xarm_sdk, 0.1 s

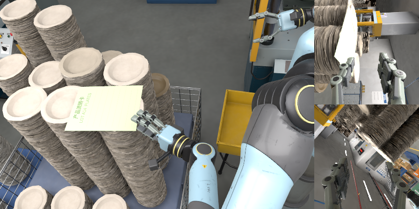R 440 -135 1285, 56 80 -23, -65 25 -72, 70. L 347 426 1271, 94 34 -3, 6 -7 100, 48. Camera -132 559 1944, 58 -25 -78, -53 -84 -13
right.set_servo_cartesian([440.4, -135.1, 1284.7, -107.6, 40.8, -46.9])
right.set_gripper_position(572)
left.set_servo_cartesian([347.2, 425.8, 1271.4, 92.0, -4.8, 109.6])
left.set_gripper_position(393)

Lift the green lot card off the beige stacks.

right.set_servo_cartesian([433.8, -135.0, 1284.5, -106.5, 41.6, -46.7])
left.set_servo_cartesian([325.8, 416.5, 1254.1, 89.9, -0.5, 109.2])
